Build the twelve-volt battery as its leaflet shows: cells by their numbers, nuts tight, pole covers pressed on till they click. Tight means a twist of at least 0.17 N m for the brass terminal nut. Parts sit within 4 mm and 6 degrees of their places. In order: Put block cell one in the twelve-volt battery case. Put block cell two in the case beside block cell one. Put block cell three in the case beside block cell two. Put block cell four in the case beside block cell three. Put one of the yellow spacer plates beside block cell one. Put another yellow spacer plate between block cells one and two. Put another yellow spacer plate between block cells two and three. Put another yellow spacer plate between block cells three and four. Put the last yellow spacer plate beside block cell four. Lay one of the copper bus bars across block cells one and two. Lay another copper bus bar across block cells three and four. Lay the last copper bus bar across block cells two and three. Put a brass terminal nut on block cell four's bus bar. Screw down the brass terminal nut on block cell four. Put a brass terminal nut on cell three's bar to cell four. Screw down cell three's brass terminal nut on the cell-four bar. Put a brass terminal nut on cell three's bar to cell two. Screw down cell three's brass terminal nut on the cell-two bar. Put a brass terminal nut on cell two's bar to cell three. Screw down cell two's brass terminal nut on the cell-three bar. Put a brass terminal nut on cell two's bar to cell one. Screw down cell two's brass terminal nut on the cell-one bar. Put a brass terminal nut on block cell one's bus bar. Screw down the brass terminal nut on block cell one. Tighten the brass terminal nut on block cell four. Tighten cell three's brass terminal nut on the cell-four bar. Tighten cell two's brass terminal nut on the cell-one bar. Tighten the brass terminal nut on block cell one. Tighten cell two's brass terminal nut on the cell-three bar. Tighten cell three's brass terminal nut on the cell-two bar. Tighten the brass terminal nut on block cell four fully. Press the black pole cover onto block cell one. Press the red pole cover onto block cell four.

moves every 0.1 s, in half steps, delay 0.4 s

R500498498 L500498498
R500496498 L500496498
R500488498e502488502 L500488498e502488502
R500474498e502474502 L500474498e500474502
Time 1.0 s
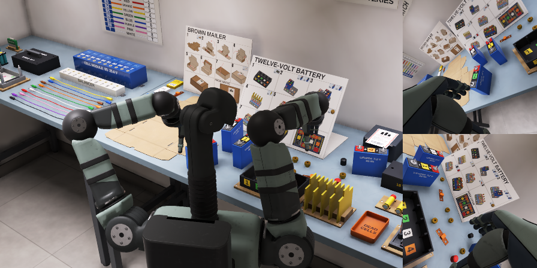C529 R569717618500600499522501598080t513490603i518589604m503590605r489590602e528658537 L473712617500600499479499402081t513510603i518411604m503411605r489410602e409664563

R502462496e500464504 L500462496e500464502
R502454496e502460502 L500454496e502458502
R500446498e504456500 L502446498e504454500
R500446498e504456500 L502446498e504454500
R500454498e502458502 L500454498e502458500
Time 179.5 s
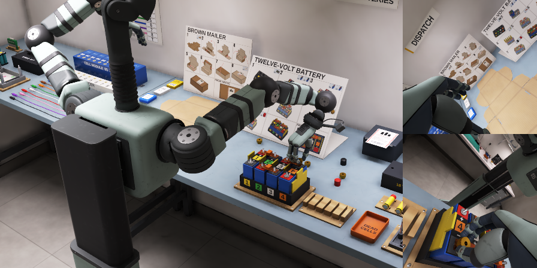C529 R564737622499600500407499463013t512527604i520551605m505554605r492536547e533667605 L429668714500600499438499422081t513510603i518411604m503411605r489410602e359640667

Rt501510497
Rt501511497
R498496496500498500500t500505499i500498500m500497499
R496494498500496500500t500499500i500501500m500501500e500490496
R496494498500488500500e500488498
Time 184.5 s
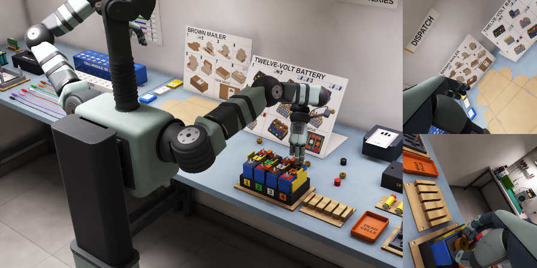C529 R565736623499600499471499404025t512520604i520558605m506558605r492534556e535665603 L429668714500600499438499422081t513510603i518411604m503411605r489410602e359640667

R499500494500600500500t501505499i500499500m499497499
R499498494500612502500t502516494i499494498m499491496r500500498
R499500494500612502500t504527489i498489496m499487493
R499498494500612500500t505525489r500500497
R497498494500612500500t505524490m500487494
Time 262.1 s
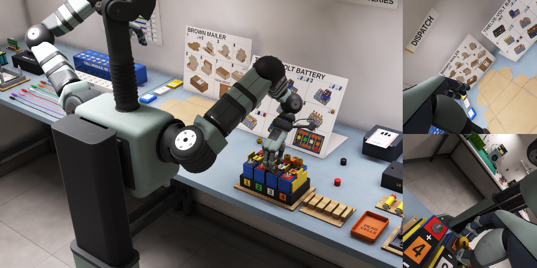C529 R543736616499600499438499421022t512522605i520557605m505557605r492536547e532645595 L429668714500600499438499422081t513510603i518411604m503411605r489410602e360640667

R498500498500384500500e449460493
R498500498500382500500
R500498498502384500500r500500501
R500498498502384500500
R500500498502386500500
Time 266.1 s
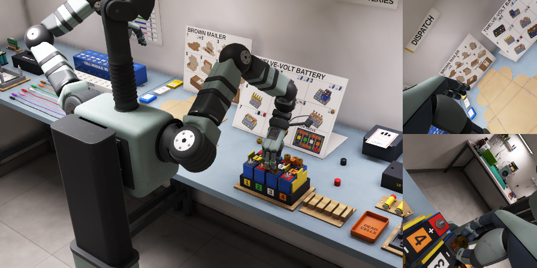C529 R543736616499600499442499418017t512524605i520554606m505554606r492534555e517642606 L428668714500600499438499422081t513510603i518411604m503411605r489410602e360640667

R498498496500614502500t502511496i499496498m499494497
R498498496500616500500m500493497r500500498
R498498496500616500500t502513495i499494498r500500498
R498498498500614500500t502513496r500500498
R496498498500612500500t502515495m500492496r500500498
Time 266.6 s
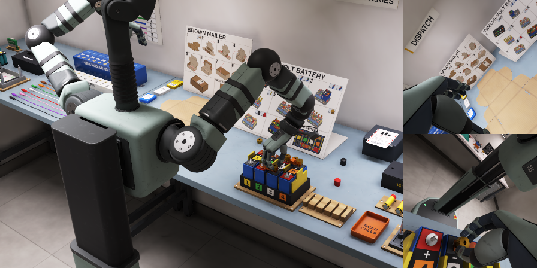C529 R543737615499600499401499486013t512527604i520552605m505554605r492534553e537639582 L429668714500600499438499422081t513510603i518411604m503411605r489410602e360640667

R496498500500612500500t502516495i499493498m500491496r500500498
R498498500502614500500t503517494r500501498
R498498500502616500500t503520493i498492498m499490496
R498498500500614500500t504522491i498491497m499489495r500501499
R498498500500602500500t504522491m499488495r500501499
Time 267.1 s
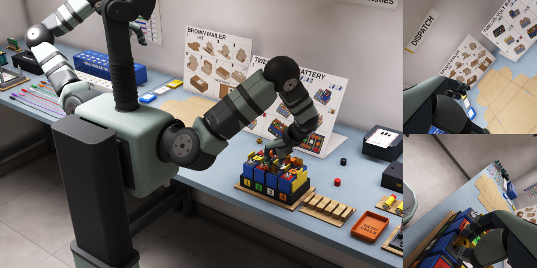C529 R542737615499600500432499574014t512526604i520552605m505554605r492534550e540634561 L429668714500600499438499422081t513510603i518411604m503411605r489410602e360640667

R500498500500588498500
R500498500500580498500t503519492m500489495r500501499
R500498500500576500500t502518493i499491497m500490496
R500498500500574500500t501511496i499495498m501493497
R500498500500574500500
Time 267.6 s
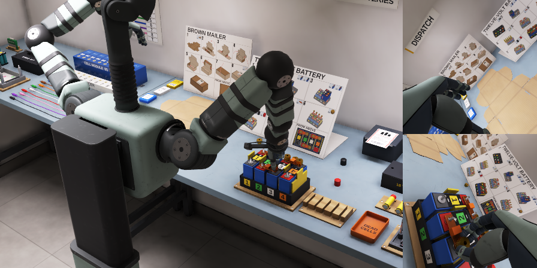C529 R542737615498600501536500593013t513527604i520552605m504554605r492535548e532625561 L429668714500600499438499422081t513510603i518411604m503411605r489410602e360640667

R500498500502578500500t501511497m500494498
R500498500502584500500t501513496m499493497e428516573
R502498500502590502500t502519493i499492497m499490496
R502498498502604502500t503521492i499491497m500488495e487524535
R504498498500614500500i498490497
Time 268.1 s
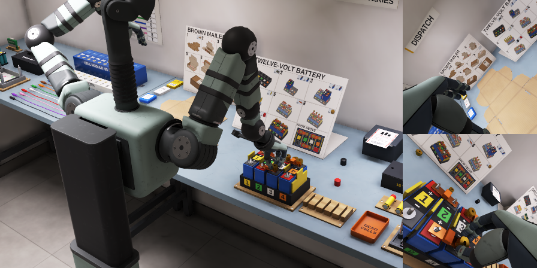C529 R542737615500600499584501554014t513526604i520552605m506554605r492536547e512621587 L429668714500600499438499422081t513510603i518411604m503411605r489410602e360640667

R504498498500618500500t504522491m499487494
R502498498500614500500m499487495
R502498496500614500500t503520492i499491497m499488495
R502498496502616500500t503518493i499491497m500489495
R501498494502616500500t503517494i499492497
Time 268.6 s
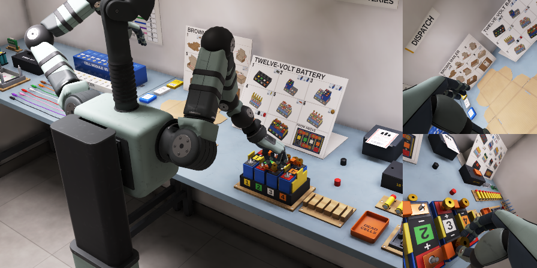C529 R543737616500600499591500459013t512527604i520551605m506554605r492536547e502629602 L428668714500600499438499422081t513510603i518411604m503411605r489410602e360640667

R499498494500614502500t503516495m500490496
R500498496500614502500t502514495i499494498m500491496
R500498496500616502500t501510497i499496499m500493497
R500498496502614500500
R499498494502612500500
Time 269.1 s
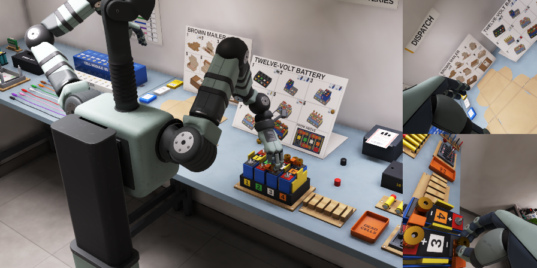C529 R543737616500600499508499400013t512527604i520552605m505554605r492536547e517639604 L429668714500600499438499422081t513510603i518411604m503411605r489410602e360640667

R497498494500614502500t501511497i499494498m499492497
R500498496500598502500
R500496496500554500500
Rt502512496
Rt503513495m500491496
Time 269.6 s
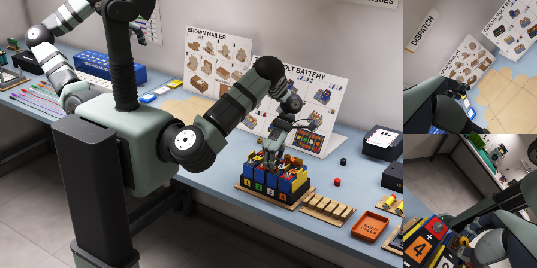C529 R543737616500600500417499444014t513526604i520552605m506554605r492536547e543650583 L429668714500600499438499422081t513510603i518411604m503411605r489410602e359640667

Rt503513496
Rt502511497i499496499m500493497
Rt501510497
Rt500504499i500498500m500497499
R498496498500496500500t500500499i500500499m499500500
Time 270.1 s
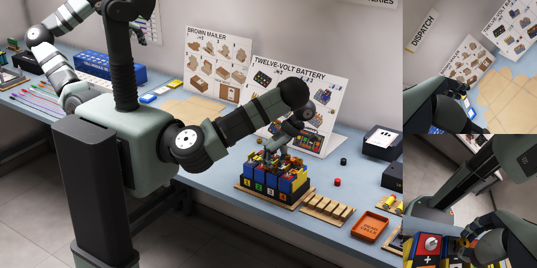C529 R543737615499600499403499476013t513526604i520552605m505554605r492536547e548654574 L429668714500600499438499422081t513510603i518411604m503411605r489410602e360640667

R498494498500488500500t500499500i500501500m500501500e496506520
R500496498500480500500
R498500498500446500500t500499500i500501500m500501500
R498502500500408500500t500498500i500502500m500503500
R498500502500390498500t500496500i500503500m500504500
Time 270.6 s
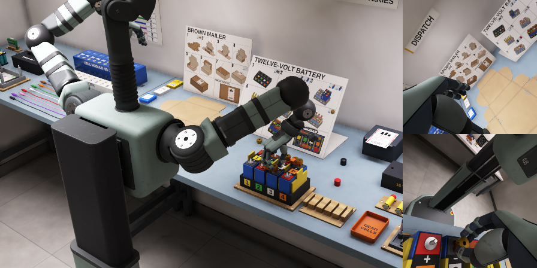C529 R543737615499600500403499475015t513525604i520552605m505554605r492536547e548653574 L429668714500600499438499422081t513510603i518411604m503411605r489410602e360640667

R498498502500384498500m500503500
R498496498500384500500t500499500m500501500
R499498494500384500500
R499500494500384500500
R500500498500384500500i500501500r500499502e432456508
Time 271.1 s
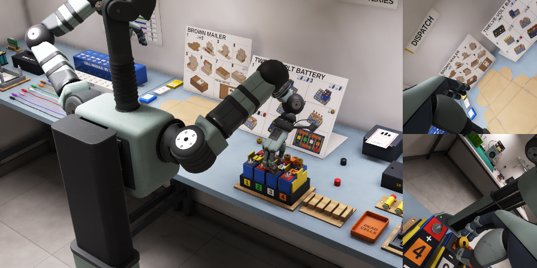C529 R543736616500600499444499417022t513522604i520556605m505558605r492536547e530645598 L429668714500600499438499422081t513510603i518411604m503411605r489410602e360640667

R500500500500384500500t500499500r500499504
R498500498500384500500r500499504
R498498498502384500500i500501500r500499505
R500498498502384500500r500499504
R500500496502384500500r500499504
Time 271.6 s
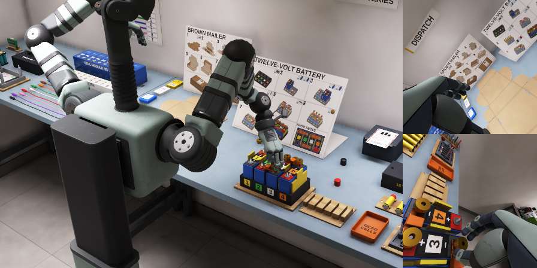C529 R543736616500600499547499412023t513522604i520557605m505559605r492535548e511633603 L429668714500600499438499422081t513510603i518411604m503411605r489410602e360640667

R500500496500386500500
R500498498502398500500e566486428
R500498500502414498500
R502500498502424498500
R502500496500428500500
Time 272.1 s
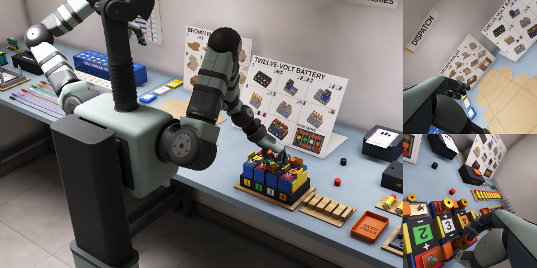C529 R542737615499600499600501501025t513521604i520558605m505559605r492534555e510624593 L428668714500600499438499422081t513510603i518411604m503411605r489410602e360640667

R502498496500428500500
R502498496500428498500
R500500496500424498500
R500500498500414500500
R500498498500404500500
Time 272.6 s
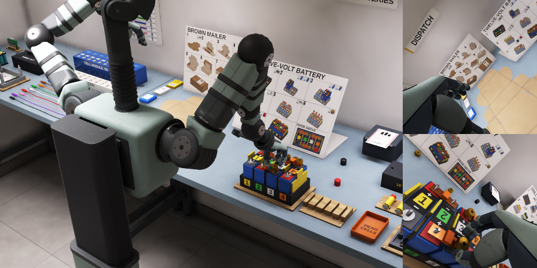C529 R542737616499600500572501569025t513521604i520558605m505559605r492533555e532626564 L429668714500600499438499422081t513510603i518411604m503411605r489410602e360640668

R500498498500394498500
R500500498500386498500
R500500498500382498500
R500500498500382500500
R498498496500382500500
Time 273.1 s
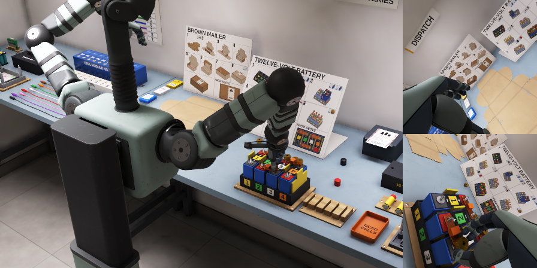C529 R542736615498600501502499600025t513521604i520558605m505559605r492533555e541636543 L429668714500600499438499422081t513510603i518411604m503411605r489410602e360640668

R498498496500384500500
R498498498500384500500
R498500498498384500500
R498500498498384500500
R498498498500382500500
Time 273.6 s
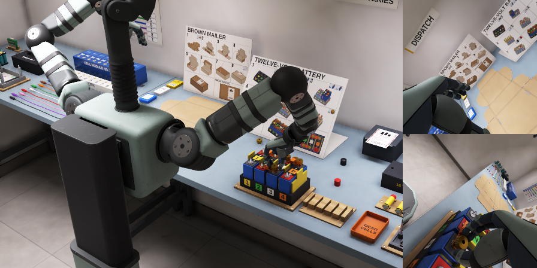C529 R543736615499600500412499548025t513521604i520558605m505559605r492533555e543638564 L429668714500600499438499422081t513510603i518411604m503411605r489410602e360640668

R498498498500382500500
R498498498500388498500e379518624
R498498500500428500500
R498498500500472500500
hold
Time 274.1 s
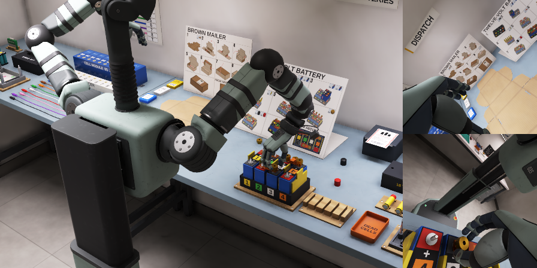C529 R543736615499600499417499445025t513521604i520558605m505559605r492533555e525639598 L429668714500600499438499422081t513510603i518411604m503411605r489410602e360640667

hold
hold
hold
R498500498500504500500t500502500i500497500m500496500
R500502496500510500500t500504500i500495500m500495500e514508499
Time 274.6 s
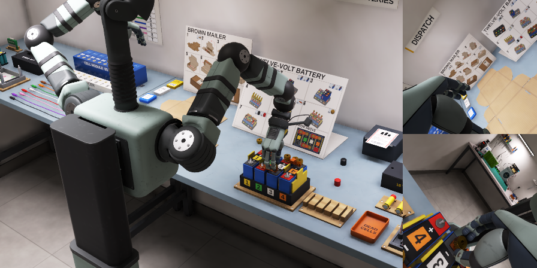C529 R543736616499600499448499415025t513521604i520558605m505559605r492533555e513641608 L428668714500600499438499422081t513510603i518411604m503411605r489410602e360640667

R502502496500526500500m500495500e533506485
R502500496502548500500t500503501i500496500m500496500
R501500494502578500500t500503501i500497500m500499500
R499500494500602500500t500504499i499497499m500496498
R500500496500612502500t502515494i498493497m500491496r500501498
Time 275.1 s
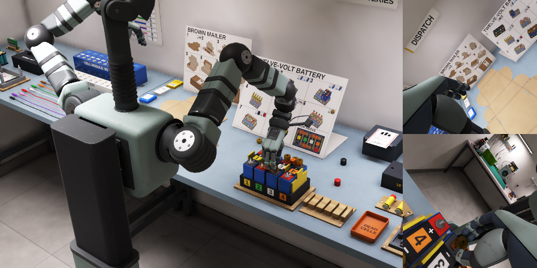C529 R543736615499600499443499418019t513523604i520555605m505555606r492533555e516642607 L428668714500600499438499422081t513510603i518411604m503411605r489410602e360640667

R498498496502616502500t503523490i498489496m499488494r500500497
R498498498502616500500t503519492i499491497m499489495
R496496498500616500500t502514495i499493498m499490496r500500498
R496496500500616500500t501514495i499492498r500500498
R498498500500616500500r500500498
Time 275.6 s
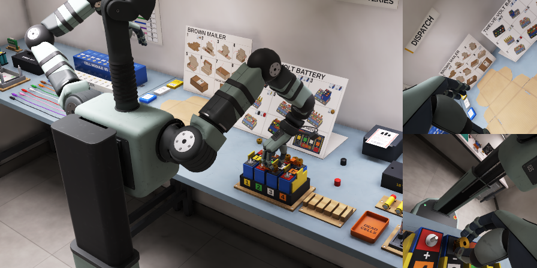C529 R543737615499600499401499487014t513526604i519552605m505554605r492534554e537638581 L429668714500600499438499422081t513510603i518411604m503411605r489410602e360640667

R498496500500614500500i499493498r500500498
R498496500500616500500
R500498500500616500500t501516494m500490496r500500498
R500498500500612500500t502517494i499493497r500500498
R500496500500600498500t501513496i499494498m500491497r500501498
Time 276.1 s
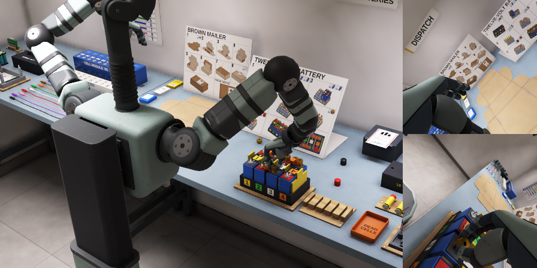C529 R542737615499600500442499581013t513526604i520551605m504553605r492534551e539633558 L429668714500600499438499422081t513510603i518411604m503411605r489410602e360640667

R500496500500588498500t501511497i499496499m500492497
R500498500502582500500t501512496i499495498
R500498500502578500500t501511497i499495499r500501499
R500498498500574500500t501510497i499496498m500493497e410484617
R500498498500574500500i499496499
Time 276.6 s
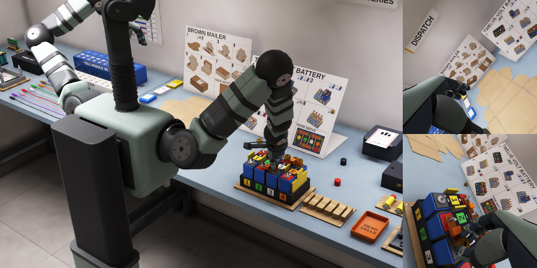C529 R542737615499600500537501593013t512526604i520551605m505554606r492534548e531625563 L429668714500600499438499422081t513510603i518411604m503411605r489410602e360640668

R500498498500580500500t501509498r500501499
R500498498500586500500t501511497i499495499m500492497
R502498498502594500500t502515495i499493498m500490496e454520550
R502498498502606500500e501524530
R502498496502616502500t502514496
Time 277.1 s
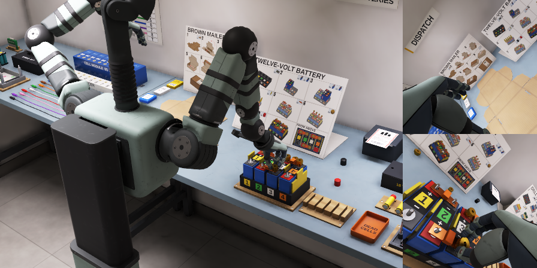C529 R542737616500600499588501547014t512526604i520551605m505554606r492536547e507622592 L429668714500600499438499422081t513510603i518411604m503411605r489410602e360640668

R502498496502618502500t502512496i499494498m500491496
R500498498500618500500t502511497i499496499m500492497
R500498498500616500500t501507498i499498499m500494498
R500498496502616502500t501508498i499497499
R502498496502616502500m499493497
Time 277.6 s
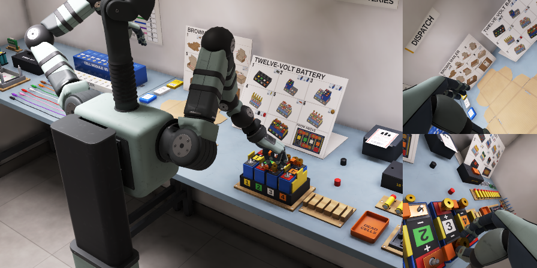C529 R543737616500600499594500466013t512526604i520551605m505554606r492536546e502627601 L429668714500600499438499422081t513510603i518411604m503411605r489410602e360640667

R502498496500616502500t502509497i499495498m499492496
R500498496500616502500t502508498i499496499m499492497
R498498496500616502500t503509497m499491496
R498498496500614502500t503511497i499495499m499489496
R498498496500598500500i499495498
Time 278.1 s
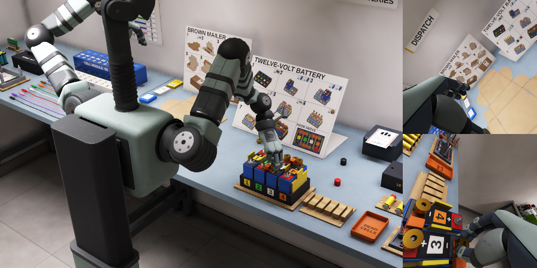C529 R543737616500600499503499400014t512526604i520551605m506554606r492536546e518640604 L429668714500600499438499422081t513510603i518411604m503411605r489410602e360640667

R498498496500554500500
R498498498t506511497m500490496
Rt508511497i499498499
hold
Rt505506499m500494498
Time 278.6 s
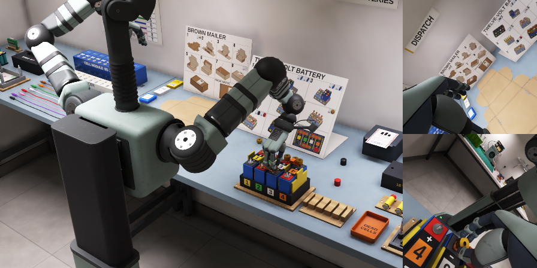C529 R544737615499600499419499441013t509526604i520550605m505555606r492536546e539648588 L429668714500600499438499422081t513510603i518411604m503411605r489410602e359640667

Rt500501500i500499500m500499500
R498498500502500500500t496499500m500501500
R498498500i500501500
Rt497499500m500501500
Rt498499500i500502500
